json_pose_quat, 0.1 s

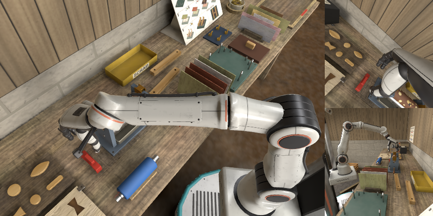R 711 -58 174, 0 1 -100, 90 -45 0, 83, tips 21 14 177, 34 117 178, 9 118 178, -14 57 94, -30 55 84. Base. Camera 449 299 915, 1 -58 -82, -99 -9 5
{"arm": {"position": [0.711, -0.058, 0.174], "rotation": [0.004, -0.850, -0.526, -0.004], "gripper": 0.083, "thumb": [0.021, 0.014, 0.177], "index": [0.034, 0.117, 0.178], "middle": [0.009, 0.118, 0.178], "ring": [-0.014, 0.057, 0.094], "little": [-0.030, 0.055, 0.084]}, "base": [0.000, 0.000, 0.000]}

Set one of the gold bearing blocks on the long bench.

{"arm": {"position": [0.707, -0.068, 0.209], "rotation": [0.008, -0.806, -0.592, -0.004], "gripper": 0.063, "thumb": [0.021, 0.024, 0.177], "index": [0.034, 0.105, 0.178], "middle": [0.009, 0.106, 0.178], "ring": [-0.014, 0.056, 0.094], "little": [-0.029, 0.055, 0.084]}}
